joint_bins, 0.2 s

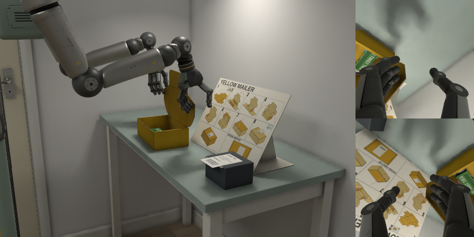R joints 19 -1 -4 92 -15 -93 -119, 633 -178 196, 31 0 -95, -71 67 -23, 66, tips 0 -43 145, 23 41 147, 0 41 147, -23 41 147. L joints 18 0 0 93 -5 -94 -132, 627 227 193, 29 0 -96, 70 69 21, 65, tips 0 42 145, 23 -40 147, 0 -41 147, -23 -41 147. Torso joints 923. Base. Camera 54 -1443 526, 35 90 -27, 93 -36 0

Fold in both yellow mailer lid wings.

128 128 128 128 128 128 128 134 128 128 128 128 128 128 128 128 128 128 128 128 128 128 129 128 127 128 127 133 128 128 128 128 128 128 128 128 128 128 128 128 128 128 128 128
